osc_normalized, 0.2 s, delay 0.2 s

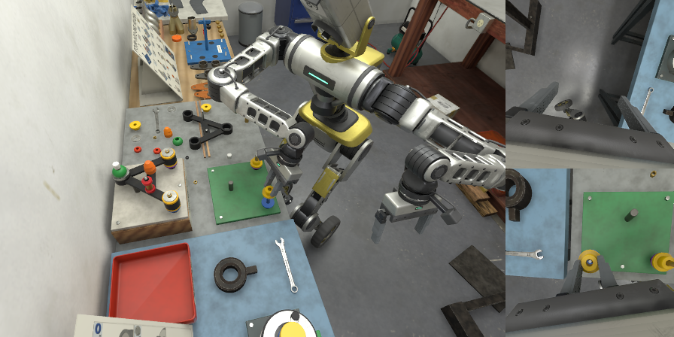R 384 92 110, 33 -9 -94, -26 -96 0, 29. L 303 434 208, 13 22 -97, 87 -50 0, 110. Base. Camera 793 411 836, -45 -44 -78, -73 68 3

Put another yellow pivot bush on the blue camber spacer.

[0.002, 0.000, -0.118, 0.000, 0.000, 0.000, 1.00, 0.000, 0.000, 0.000, 0.000, 0.000, 0.000, -1.00, 0.000, 0.000, 0.000]
